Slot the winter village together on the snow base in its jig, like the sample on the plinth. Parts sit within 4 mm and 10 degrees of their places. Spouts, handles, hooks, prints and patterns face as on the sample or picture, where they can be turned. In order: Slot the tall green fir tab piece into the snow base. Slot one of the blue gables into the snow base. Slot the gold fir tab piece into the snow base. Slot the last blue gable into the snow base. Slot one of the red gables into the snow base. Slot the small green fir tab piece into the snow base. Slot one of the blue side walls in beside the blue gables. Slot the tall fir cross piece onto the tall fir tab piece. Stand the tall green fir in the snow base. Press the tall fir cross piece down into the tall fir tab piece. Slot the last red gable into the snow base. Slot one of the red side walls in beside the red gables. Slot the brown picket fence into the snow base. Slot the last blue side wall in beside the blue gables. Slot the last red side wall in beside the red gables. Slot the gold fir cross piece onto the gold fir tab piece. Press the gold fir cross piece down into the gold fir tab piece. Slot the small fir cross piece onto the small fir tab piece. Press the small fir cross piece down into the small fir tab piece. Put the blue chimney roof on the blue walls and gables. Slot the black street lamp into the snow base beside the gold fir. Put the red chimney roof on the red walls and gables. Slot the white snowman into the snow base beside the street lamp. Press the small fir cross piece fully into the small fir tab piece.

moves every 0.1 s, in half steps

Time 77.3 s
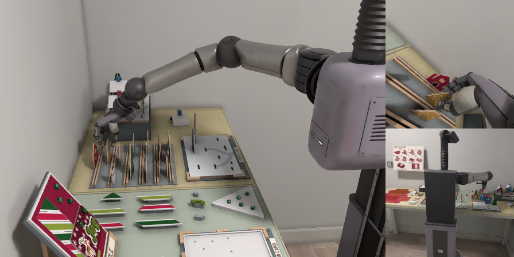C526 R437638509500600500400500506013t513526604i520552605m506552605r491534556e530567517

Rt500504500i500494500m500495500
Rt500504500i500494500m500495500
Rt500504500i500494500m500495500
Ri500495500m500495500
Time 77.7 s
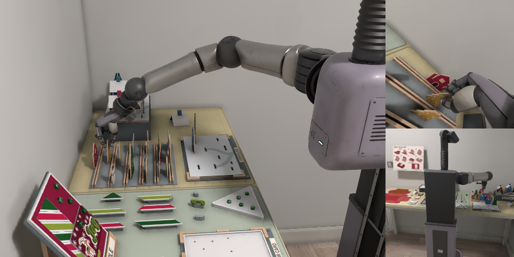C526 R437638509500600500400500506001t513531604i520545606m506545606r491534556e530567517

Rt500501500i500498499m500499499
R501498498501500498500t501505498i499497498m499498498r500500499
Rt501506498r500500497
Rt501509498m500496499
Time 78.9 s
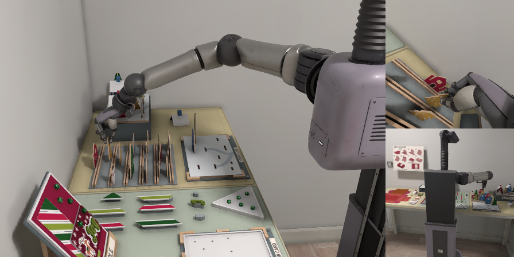C526 R437634509500600500400500506000t512532604i519542605m505543605r492534549e530566517

R502414497
R501404498
R501400498i499496498r500501499e515480511
R502416497e510482507
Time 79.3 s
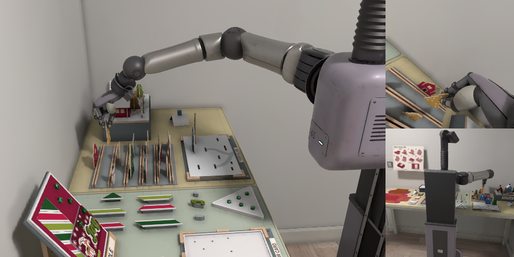C526 R437620509500600500400500506000t512532604i519542605m505543605r491535548e533561519

R504446498
hold
hold
hold
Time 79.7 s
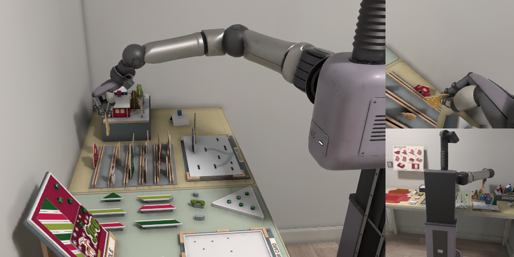C526 R437614509500600500400500506000t512532604i519541605m505543605r491536547e534560519

hold
B499500500
B491504500
R501498498 B477510500
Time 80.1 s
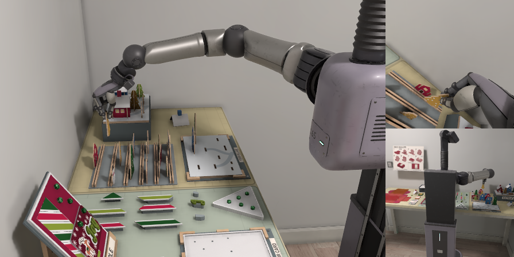C526 R438615508501600500400501506000t512532604i519541605m505543605r491536547e535560519

B463516499
B456519499
B456519499
B465516499
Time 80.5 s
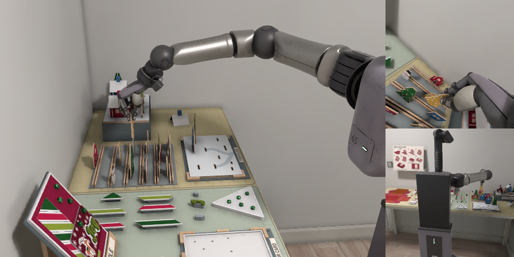C526 R459613503500600501400500506000t512532604i519541605m505543605r491536547e553560514

B480509500
hold
hold
hold
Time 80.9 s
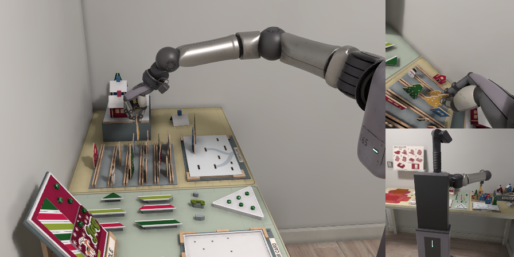C526 R461614502501600500400501506000t512532604i519541605m505543605r491536547e558560512

hold
hold
hold
hold
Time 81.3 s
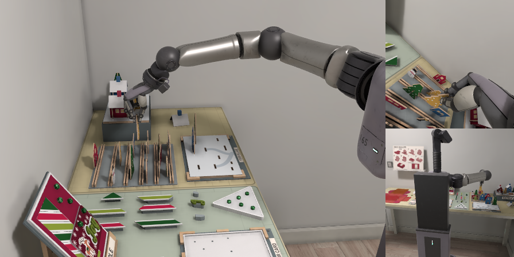C526 R461614502500600500400500506000t512532604i519541605m505543605r491536547e558560512

hold
R519494501500498500500t501513495i500497499
R541490505
R568484512500496503500
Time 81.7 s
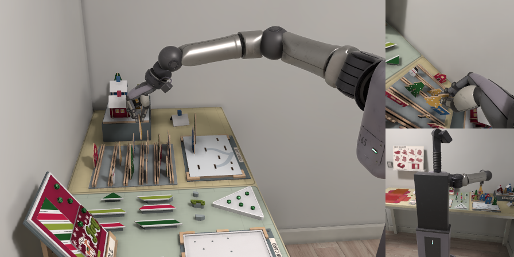C526 R464613502500600500400500505000t512532604i520541605m505543605r491536547e560560514

R589480518500494503500
R608480522499492504500
R624482524498490503500
R633498525498490503500
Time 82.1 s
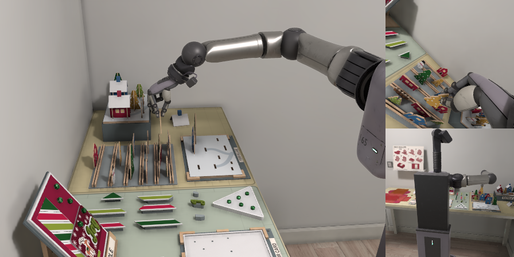C526 R481610506498600500400498501000t512532604i520541605m505543605r491536547e575562522

R636516525499490502500
R636536525500490503500
R631550524500490503500
R624560524498490503500e636544498
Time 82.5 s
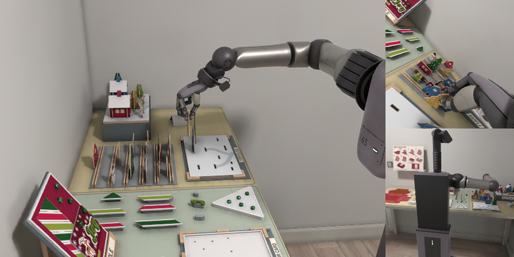C526 R501616510496600500400496496000t512532604i520541605m505543605r491536547e597570526

R617566523499490502500
R605564520499492502500
R591562517499492502500
R573556511
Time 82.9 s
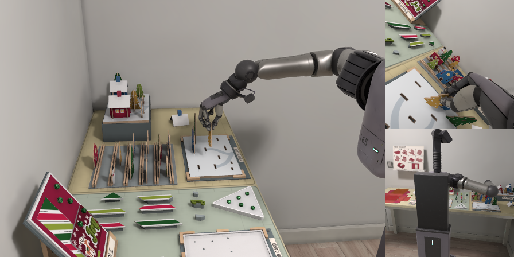C526 R517626514495600499401495491000t512532604i520542605m505543605r491536547e615575524

R557552510500496500500
R538544506500498500500
R520538503500498500500
hold
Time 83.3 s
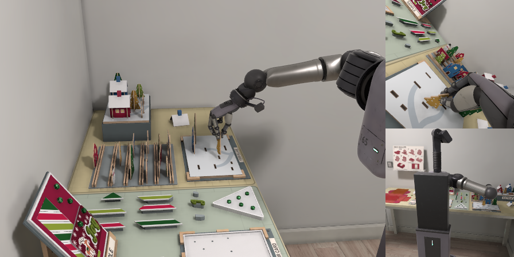C526 R524633515494600498401494490000t512532604i520542605m505543605r491536547e622577522

R503514500
hold
hold
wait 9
R495500496
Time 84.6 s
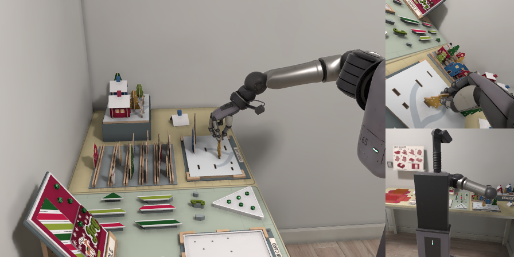C526 R524634515494600498401494490000t512532604i520542605m505543605r491536547e622577522

hold
hold
R497498498
hold
hold
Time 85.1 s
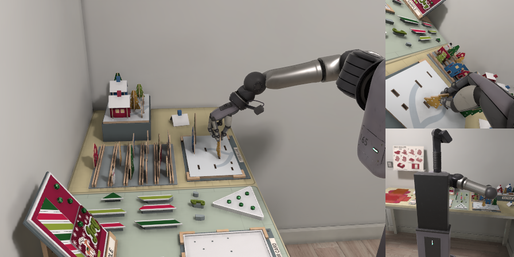C526 R523634515494600498401494490000t512532604i520542605m505543605r491536547e621577522

R500502497500514500500
R501504496500524497500
R501506496500524497500
R500504497
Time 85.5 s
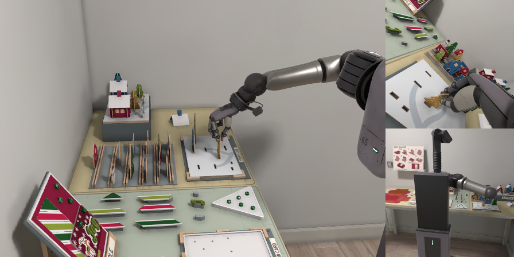C526 R523635515495600498400495498000t512532604i520542605m505543605r491536547e621577522

hold
Rt502514495m500493496
hold
R501500498
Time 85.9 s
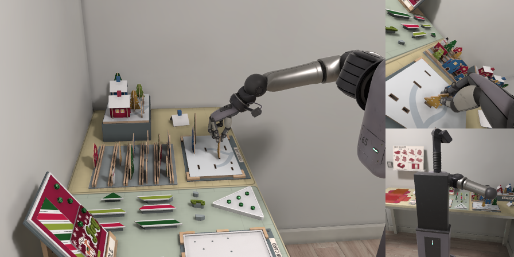C526 R523635515495600498400495501000t512532604i520542605m505543605r491536547e621577522

hold
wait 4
R500502497500498500500
R502506497
R502508497
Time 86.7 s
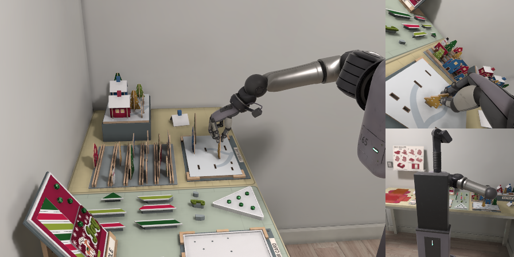C526 R524636515495600498400495501000t512532604i520542605m505543605r491536547e621577522

R502506497500498500500
Rt502514495m499494497
hold
hold
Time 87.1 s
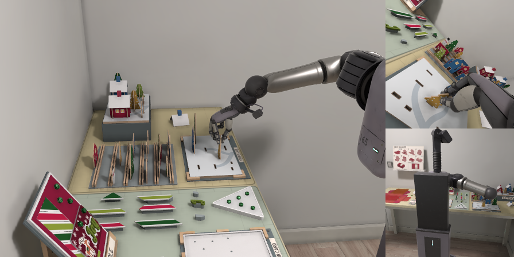C526 R524637515495600498400495500000t512532604i520542605m505543605r491536547e621577522

R498500499
hold
hold
R498504499t503520492i498493497m500491495
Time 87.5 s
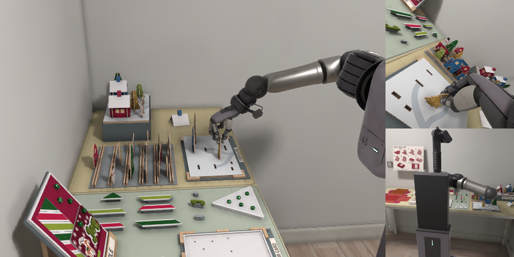C526 R524637515495600498400495500000t512532604i520542605m505543605r491536547e621577522

R498506499t503522490i497492496
R498508499t503522490m499490495
R498510499m498491495
R498510499i498493497
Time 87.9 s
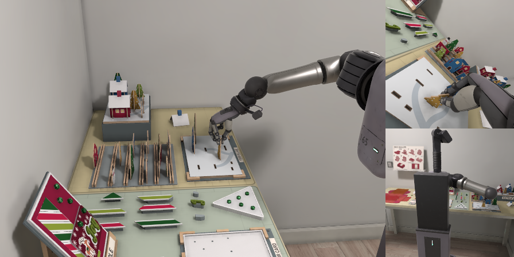C526 R524638515495600498400495500000t512532604i519541605m506543605r491536547e621577522

R498510499
R498508499
hold
hold
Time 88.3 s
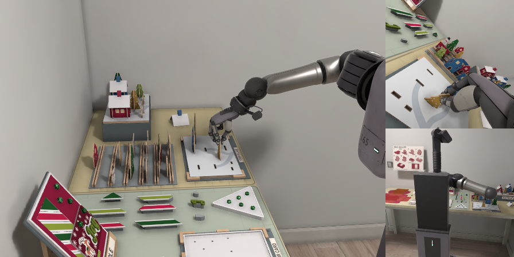C526 R524638515495600498400495500000t512532604i519541605m507543605r491536547e621577522

hold
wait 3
R500504500t502511496i500497499m499495498
R500500500t499500500i500501500m500499500
Rt500499500i500502501m500502500
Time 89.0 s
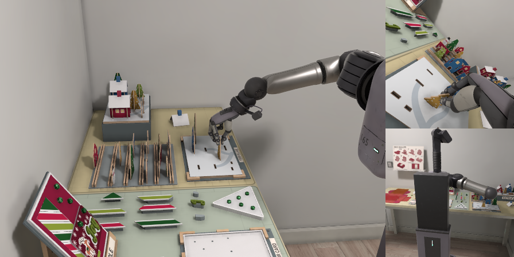C526 R524638515495600498400495500000t512531604i519541605m507543605r491536547e621577522

R500498497t500498500i500503501m500503500
R500486497t500497499i500506501m500504499
R500468497t500493500i500510500m500509500r500499502
R498442499t500494500m499507500r500499504
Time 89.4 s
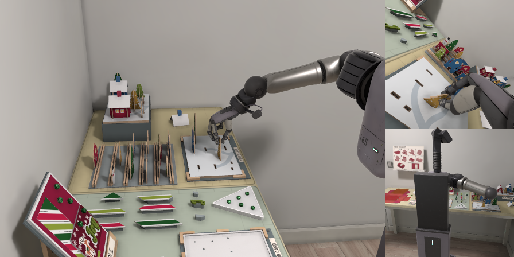C526 R524636515496600498400496500007t512527604i519546607m507548605r492536547e621577522

R490424497t501499500i501508499r500499504
R459426492501498498500i501504499r500499505
R422438488501494498500r500499504
R384458482501490496500r500499503
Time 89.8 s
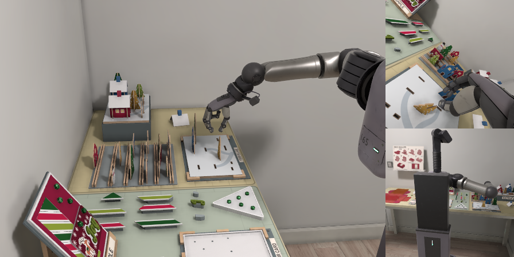C526 R519626514496600498400496499014t513526604i520553605m506553605r492534553e618575524

R365472481501490496500r500500502
R362482479504490495500m499500500
R369488479502490497500
R385492481502492497500
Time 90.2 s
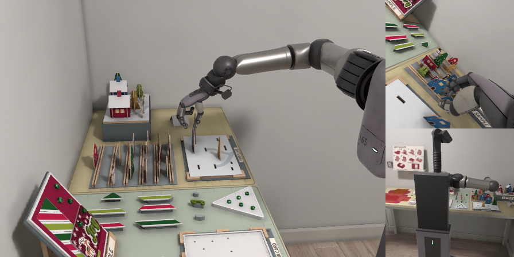C526 R498622512499600499400499493014t513526604i520553605m505553605r492534555e595569526

R406498483501492498500
R432508488
R457518491503496500500
R478518496
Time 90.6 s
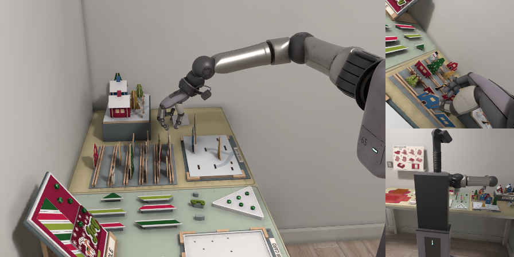C526 R486623510500600499401500490014t513526604i520553605m505553605r492534555e581565524

hold
hold
hold
hold
hold
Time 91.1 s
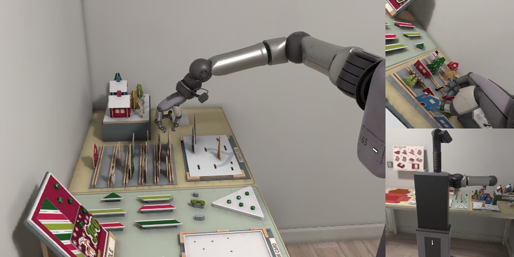C526 R485625510500600500401500489014t513526604i520553605m505553605r492534555e580565524

hold
hold
hold
R502498497
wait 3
R502504497
R505514496499502502500
R505530496
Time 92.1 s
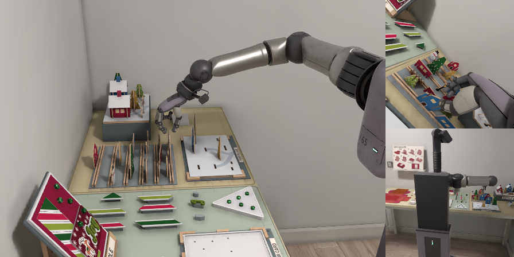C526 R485626509500600500401500490014t513526604i520553605m505553605r492534555e580565524

R504540498
R501538498
R500528497
hold
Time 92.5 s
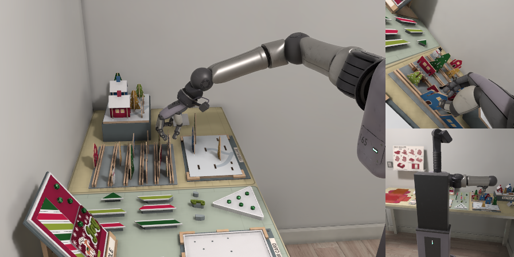C526 R485632509499600500401499490014t513526604i520553605m505553605r492534555e579566523

hold
hold
hold
Rt500503500i500497500m500496500
Rt500504500i500496500
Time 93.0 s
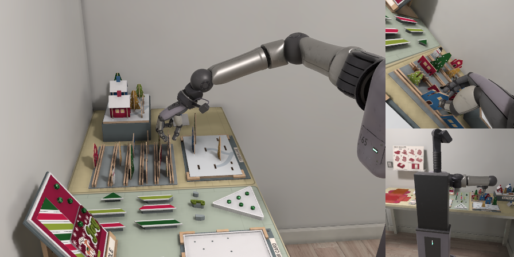C526 R485632509499600500400499490011t513527604i520552605m505551605r492534555e579566523

Ri500496500m500496500
Rt500504500i500496500m500495500
Ri500496500
Rt500503500i500496500m500495500
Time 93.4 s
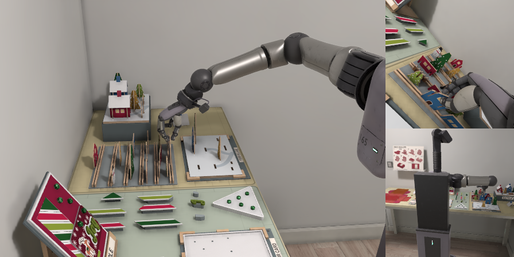C526 R485632509499600500400499490002t513531604i520547605m505546605r492534555e579566523

Rt500504500i500495500m500496500
Rt500499500m500499500
Rt500504498i499499499m500499498r500500499
Rt500506498m500498498r500500497
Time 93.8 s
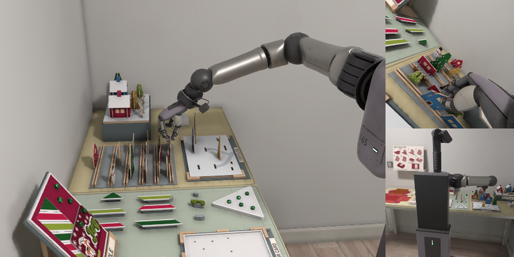C526 R485632509499600500400499490000t513531604i520544605m505544605r492534555e579566523

Rt501508498i499499499m500497499
Rt501506498
Rt501505499r500500498
Rt500505499i500497499m500496498r500500498
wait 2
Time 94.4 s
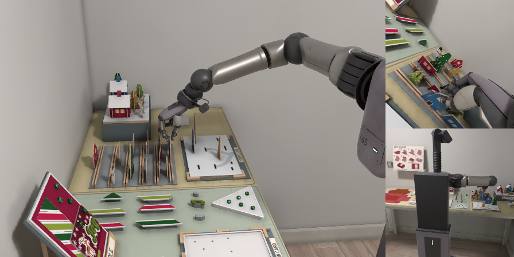C526 R485632509499600500401499490000t513532605i520545605m506544605r492534551e579566523

R501486498t501507497r500501499
R504470501t501511496i499496498m499494497r500501498
R512450507
R523434512r500501498
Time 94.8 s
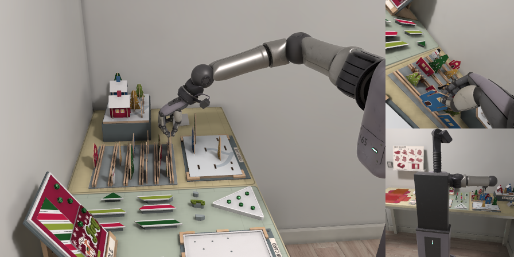C526 R486628510499600500400499490000t513533604i520545605m505544605r492535549e580566524

R541420522499500502500
R552408531
R564398537499500504500
R573396543499500504500
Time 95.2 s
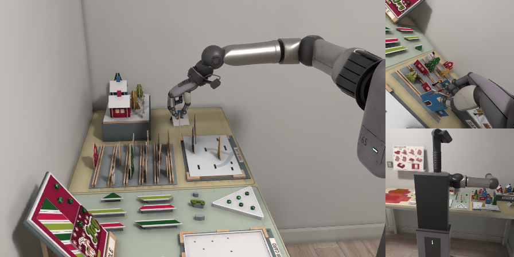C526 R494614515498600499401498490000t513533604i520545605m505544605r492536548e590568526

R585416550498500506500
R593448556498500506500
R585506550
R568556540498500503500
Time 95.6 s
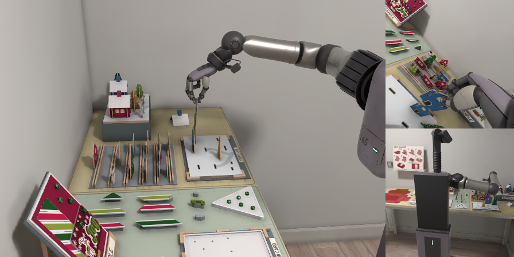C526 R507607523494600498401494490000t513533604i520545605m505544605r492536548e604574526

R549588528
R535596520499500502500
R525586513
R519574509
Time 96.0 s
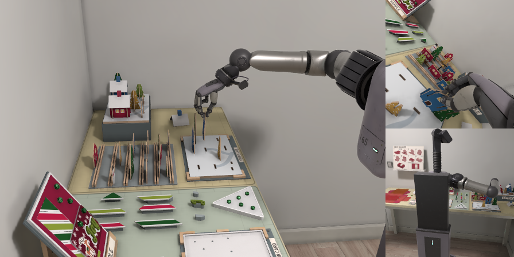C526 R513621527494600497401493490000t513533604i520545605m505544605r492536548e612577524

R512558504
R506544502
R503528500
hold
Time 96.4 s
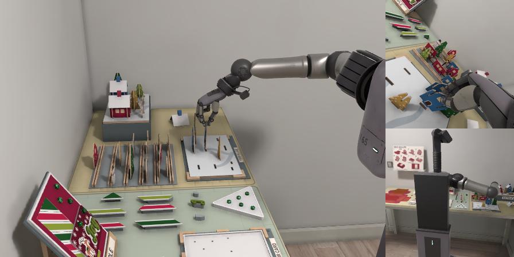C526 R514628527494600497401493490000t513533604i520545605m505544605r492536548e613578524

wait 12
R498498499
hold
hold
hold
R498502496505492496500
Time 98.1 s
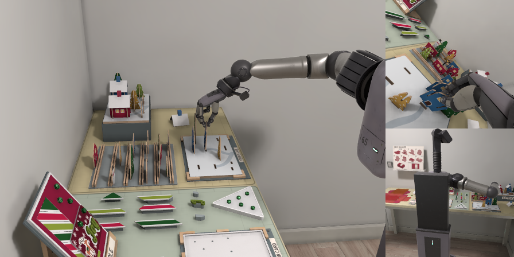C526 R514628527494600497401493490000t513533604i520545605m505544605r492536548e613578524

R498506493509488494500
R498508493509488494500
R498508496
hold
